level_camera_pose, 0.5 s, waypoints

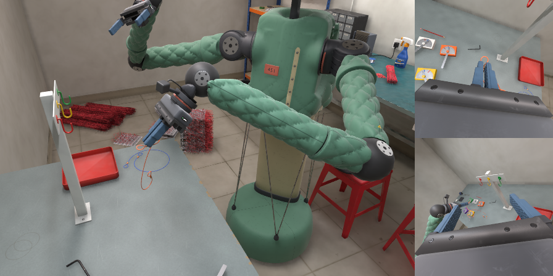R -276 216 1059, -29 29 -91, -86 33 38, 110. L -152 418 660, -67 67 -32, -44 -1 90, 5. Camera 749, 0 53 85, 100 0 0
R431554515471529409414533538110 L462605415433567468456499590005

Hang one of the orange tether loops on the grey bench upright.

R431554515471529409413533538110 L434582419424563484479500598000
